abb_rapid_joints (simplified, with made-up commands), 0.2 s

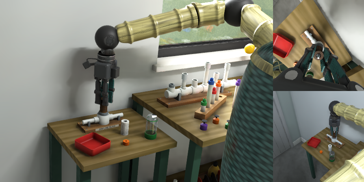R joints 108 23 67 93 -74 -74 -144, 778 8 109, 0 0 -100, 46 -89 0, 25. Torso joints 403. Camera -259 755 646, 70 -61 -36, -63 -77 7
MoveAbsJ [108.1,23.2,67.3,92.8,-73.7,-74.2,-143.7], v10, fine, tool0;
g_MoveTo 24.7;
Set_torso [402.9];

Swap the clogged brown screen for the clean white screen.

MoveAbsJ [109.0,23.3,67.6,92.8,-72.9,-74.8,-143.9], v60, fine, tool0;
g_MoveTo 20.4;
